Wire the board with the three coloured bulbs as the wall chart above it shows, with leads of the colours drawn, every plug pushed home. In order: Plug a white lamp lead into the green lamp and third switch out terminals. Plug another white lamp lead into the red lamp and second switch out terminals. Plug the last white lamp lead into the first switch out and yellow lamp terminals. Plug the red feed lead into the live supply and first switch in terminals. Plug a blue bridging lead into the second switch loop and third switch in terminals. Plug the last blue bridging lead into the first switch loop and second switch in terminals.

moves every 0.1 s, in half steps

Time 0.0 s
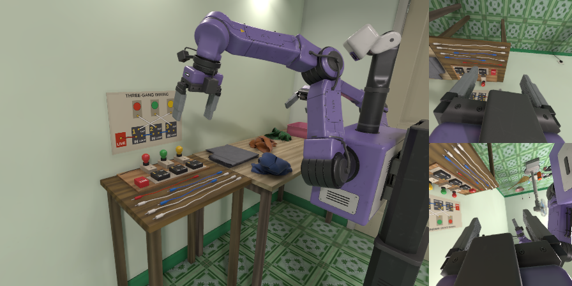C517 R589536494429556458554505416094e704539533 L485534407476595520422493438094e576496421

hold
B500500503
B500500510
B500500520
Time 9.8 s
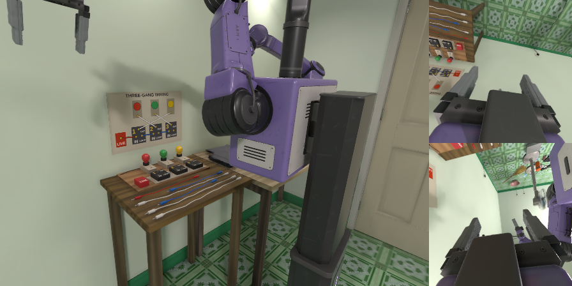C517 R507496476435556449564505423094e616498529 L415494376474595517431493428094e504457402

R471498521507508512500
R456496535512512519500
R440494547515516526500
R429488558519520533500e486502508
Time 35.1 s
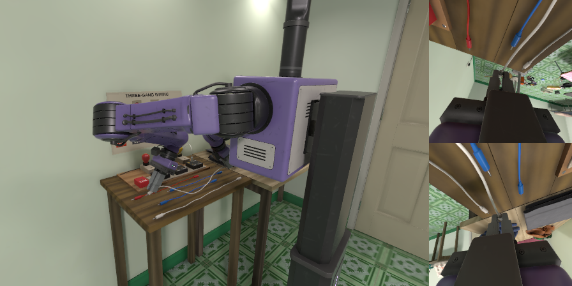C517 R522611514539586534449490585010e567532535 L443609445463586465579510440010e437533389

R446442505491528539500 L480446580536478485500e497488492
R433454510491528539500 L476460592536478485500e501500504
R422464513491528539500 L474468599538476487500e504504515
R415470516490528540500 L472474603538478487500e505508521
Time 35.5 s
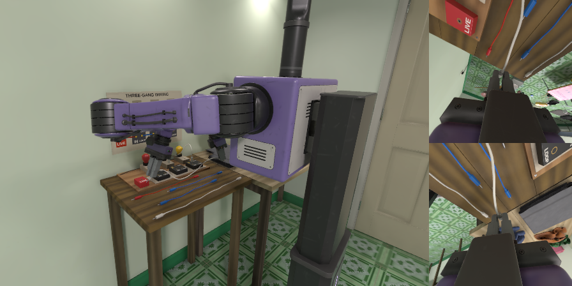C517 R512603515524594524466485593010e572529537 L440601458474594479587514453010e437532389

R412474516490528540500 L471474606538478487500e507508527
R412476516490526540500 L470474604538478487500e509512528
R411476514490526540500 L471472606539478486500
R409474515491528539500e496512498 L473472605539478486500
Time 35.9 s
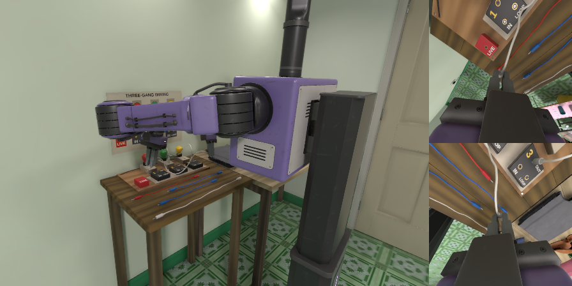C517 R498599517506599516484485598010e572530537 L435597475483598496593515468010e438533394

R409474515490528540500e499514498 L471472606539478486500
R410474517493528540500e495518496 L471472606538478487500
R410474517491528542500 L470472604538476487500
R410474517493528540500 L473476602538478487500
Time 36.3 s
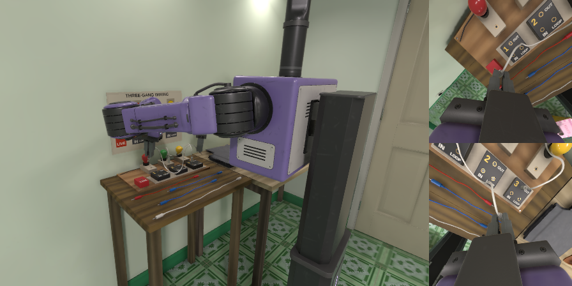C517 R483594520486598512503489599010e571532536 L430592492490598515598513483010e440534400

R410474517490528540500 L474484596539478489500e517518532
R412480516493526540500 L478500584540480490500
R418490514495526541500 L482518573543482491500
R426510510501526542500 L489536558544484492500
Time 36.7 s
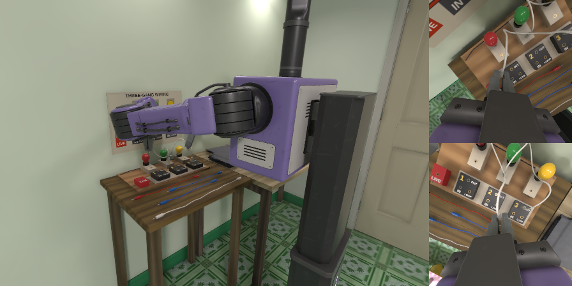C517 R469591523467594511520496598010e569534535 L426591507493593535600508497010e443537405

R436530508505526541500e494536492 L493548548542484493500
R445550503510526540500e496550488 L496556538544484495500
R456564501513524540500e499560486 L497558532544486495500
R467572499513522538500 L498560524541486495500
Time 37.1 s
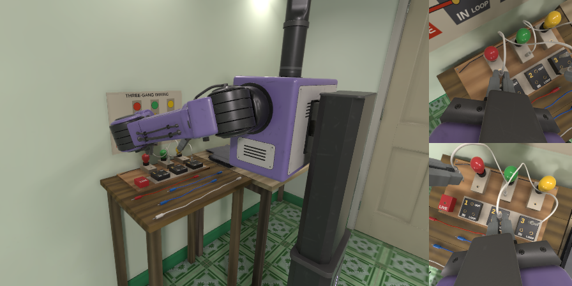C517 R459597524449584520535499594010e568540533 L425599514492583556600504507010e443545401

R476572498513520535500 L499558516536488495500
R486564498510516527500 L503552510528490497500e511546477
R492554499508512521500 L502544506519494498500e512538486
R497538500 L500530503512496499500
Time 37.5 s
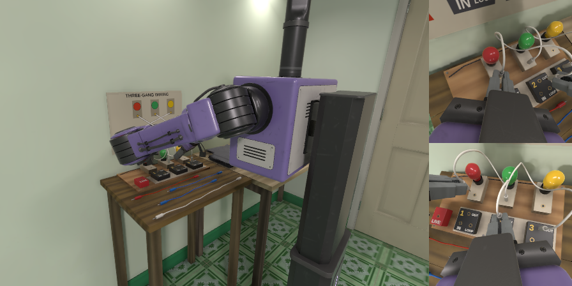C517 R456607524439573531544500590010e568549531 L425607517490572569599500514010e445553397

R499524498 L500520503
hold
hold
hold
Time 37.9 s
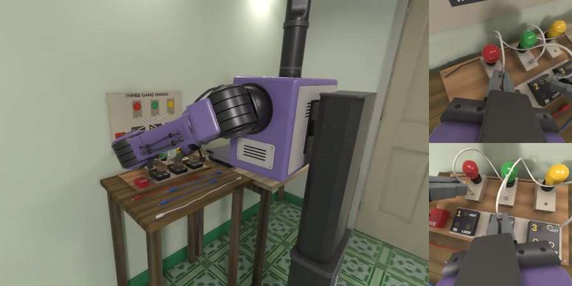C517 R456611524437571532545500589010e568551530 L425610517490570570599500515010e446554397

hold
R502502499 L502502499
R500506497 L503506498
R502510496 L505510496500500503500
R500512497 L505514496
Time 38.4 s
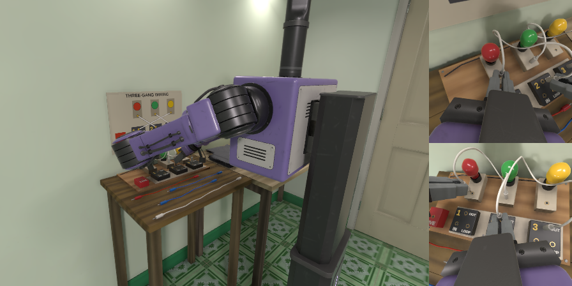C517 R456612523437571532545500589010e568551530 L425611517489570570599500515010e446555397

R500514497 L503514498
R502514499 L502514499
R502516499 L500514500
R501516502 L500516500
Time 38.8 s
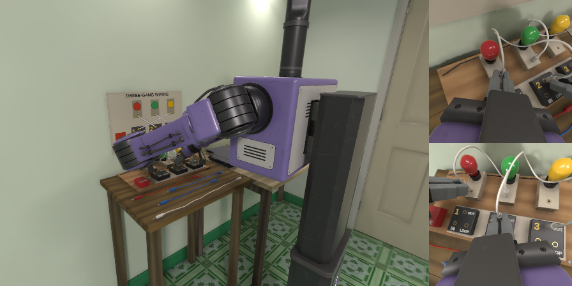C517 R456614523437571532545500589010e568552529 L425613516489570571599501515010e446555397

R500516500 L500518500
R500518500 L500518500
R500516500499500498500 L500518500497500500500
R500520500 L500520500
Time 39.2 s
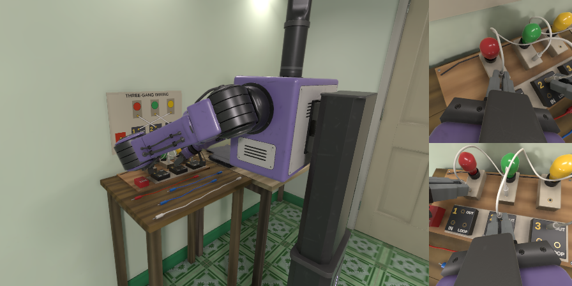C517 R456615523437570532545500589010e567553529 L425615517488570571599501515010e447556398

R500522500498500497500 L500522500496500498500
R500522500496500495500 L500524500494502499500
R500526500 L500524500
R498530501 L500530500493502498500
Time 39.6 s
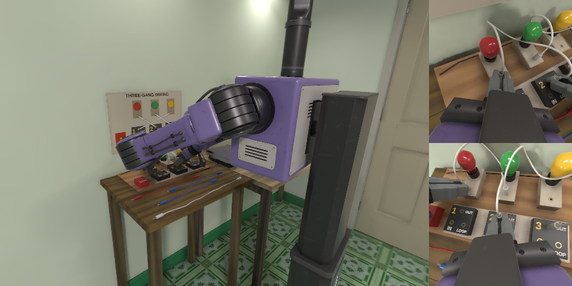C517 R456616523436570533546500589010e567553529 L425616517488570571599501515010e447556399

R498534501497500492500 L500534500
R498540501 L500540500490500497500
R498544501496500491500 L500544500
R498550501493500490500e493516490 L500550500
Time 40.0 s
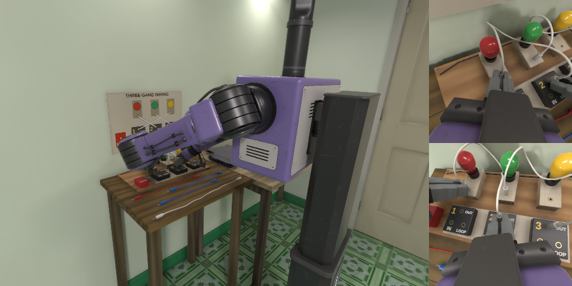C517 R456616523436569534546499589010e566553528 L425616517488569571599502515010e448556400

R493510508499500498500 L493510508499500498500
hold
hold
R492506506
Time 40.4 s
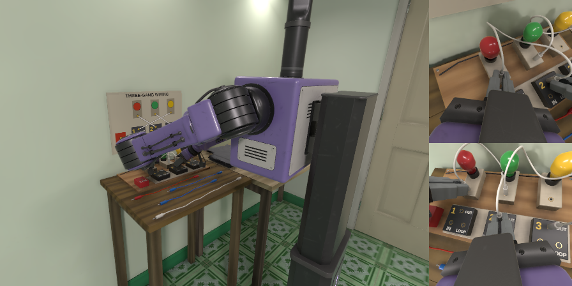C517 R456616523436570533546500589010e567554528 L425616517489569571599501515010e447556399

hold
hold
R495506506 L495506504
R496504505500500500510 L494504502498500501510
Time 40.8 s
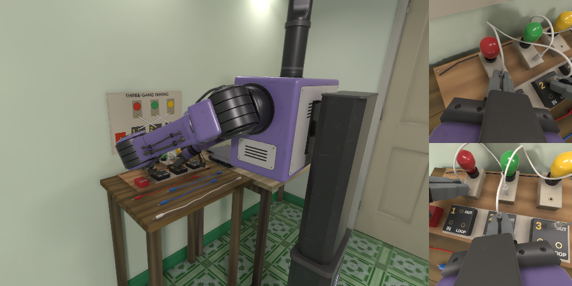C517 R456616523437570533546500589010e567554528 L425616517489570571599501515010e447556399

R496504505500500500508 L496504501498500501508
hold
L500500500
hold
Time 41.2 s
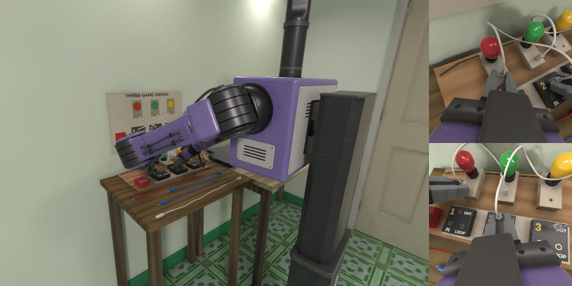C517 R455617524437570533546500589018e567553529 L425616517488570570599501515018e447555399

hold
hold
hold
hold
R503498498 L500496497
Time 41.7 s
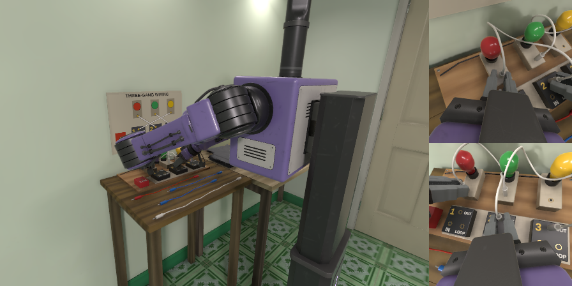C517 R455617524437570533546500589018e567553529 L424616517488570570599501515018e447555399

R508492494 L501492492
R520482490 L503482480
R531472485502498496512 L507474465497502500512
R546470481502492489500 L511470452490504503500e480486453
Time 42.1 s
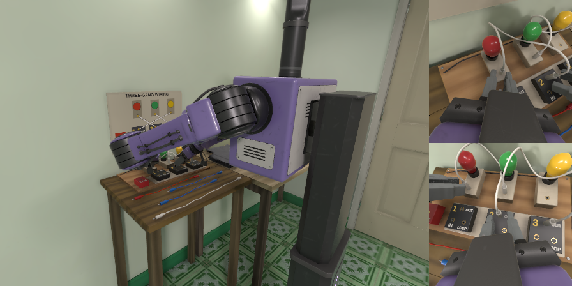C517 R459614522437571533545499589030e569552530 L425613514489571570599502515030e445554396

R553470478503488480500 L517470440482508506500
R562476479505482469500 L522476432474512509500
R566480478504478462500 L524480425466516511500
R571484478505476456500 L526484421461518511500
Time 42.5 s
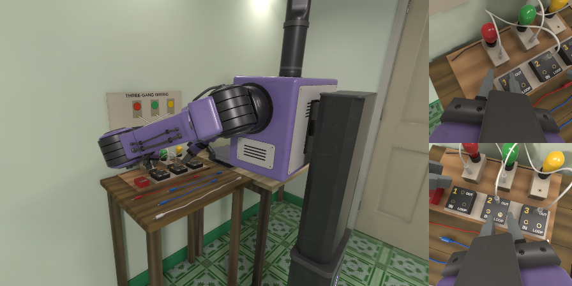C517 R468610519446579529535490593030e573547533 L428609502489579560599508507030e441550388

R572486479507474455500 L526486418458520514500e483464473
R572488479507474455500 L527488415458520514500e486470478
R574492482507474455500 L527490415457520512500
R575496484505474454500e503472508 L525496417457520512500
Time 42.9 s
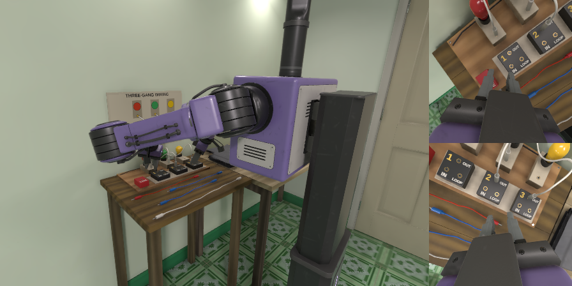C517 R480608516463589526518480596030e575540535 L433607489488590542599516494030e439545384

R578498487505474454500e505476506 L526500414457520512500
R578502492505474454500e504480505 L526502414455520513500
R580502493507474455500e500480503 L526504414455520513500
R580502493507474455500e500482503 L526502414456520515500
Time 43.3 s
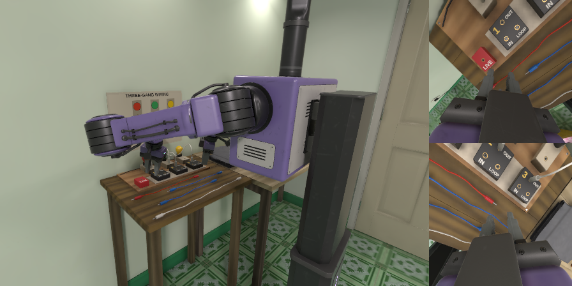C517 R493608514482595525498474597030e576537536 L437608475485597521596520479030e437540382

R580502493507474455500e497482502 L526504414458520514500
R579502496505476454500e494482502 L526504414458520514500
R578502494505476454500e491480502 L524502415457520512500
R579500496507476452500e491482502 L523502413455520513500
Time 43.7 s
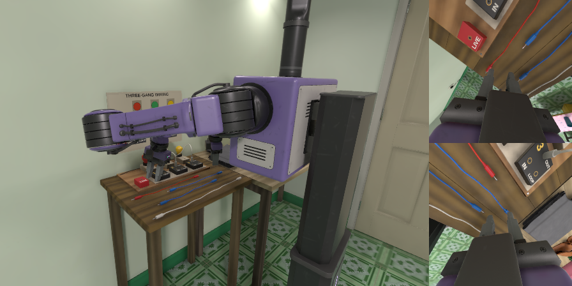C517 R506608513502596527478474594030e576534537 L441608461478598500591520464030e437537381

R579500496508474454500 L523500413455518513500
R579500496507474455500 L524500412456518515500
R578500494507474455500 L524500415458520514500e500484513
R576500496505474454500 L524500415457520512500e500486513
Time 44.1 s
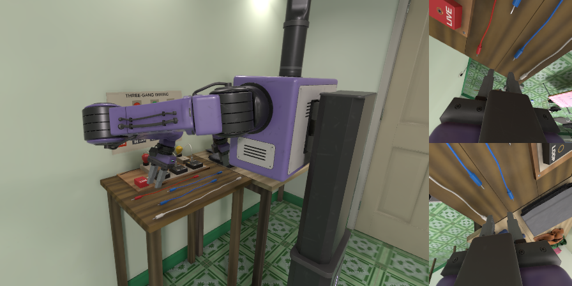C517 R518608513521592533459478588030e574531537 L445608448470593480585517450030e436534381

R574502495505474454500 L525502419457520512500e500488517
R567508493507474455500 L527510425455518513500e501490529
R559518489507474455500 L530520433456520515500
R550530483507476455500 L533532443456520515500
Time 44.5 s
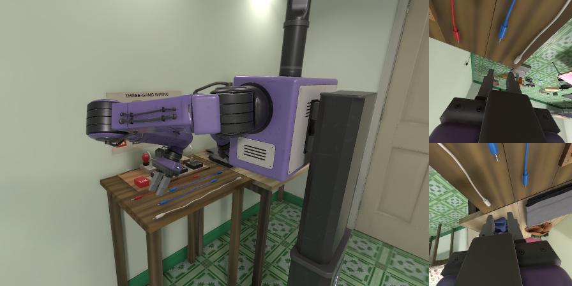C517 R529610512538583541442487580030e570529536 L450610435460584463578509438030e436533385

R538538481508476457500e434522474 L534540452460518513500
R527542480505480464500 L531542465466516511500
R520540483506482471500 L525540474472512509500
R513532488503488480500 L518530484482508506500
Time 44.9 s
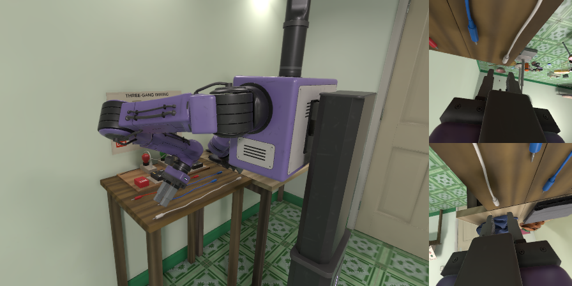C517 R534617509549572549431498573030e560533532 L454617430452573452572501430030e439534395

R510522493 L511522492
R505512496 L505512496
R502506499
L500500500500500500500
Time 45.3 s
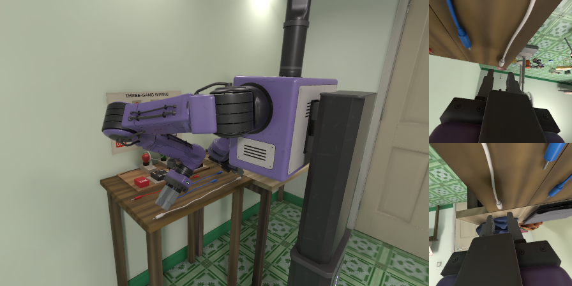C517 R535619508550571550430500571030e558535530 L455619429450571450571500429030e440536398

L500500500
hold
L500500500
R501504502500500500488 L499504498500500500488e501512494
R502514503 L498514497
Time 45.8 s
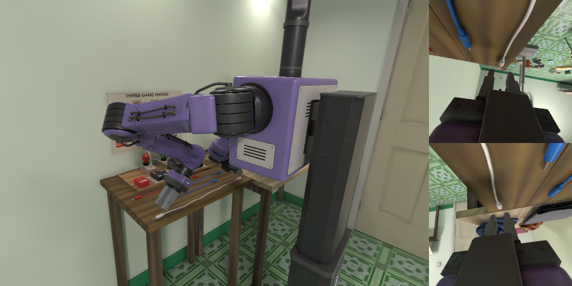C517 R535619508550571550430499571018e558535530 L455619429450571450571500429018e440536398

R504526505499500498500 L494526495498502501500
R505536506e508532497 L492538493
R504538505499498498500e506534495 L494538495
R502530503 L496532495
